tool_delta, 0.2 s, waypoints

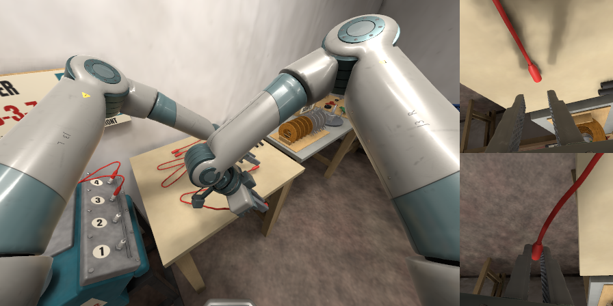R 97 430 262, 57 81 15, -25 0 97, 14. L 118 504 543, 66 71 26, -36 0 93, 35. Base. Head 0 40. Camera 573, 0 65 76, 100 0 0

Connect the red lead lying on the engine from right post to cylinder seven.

R500500500500500500486 L505500511492496492487 B500500500 E500500
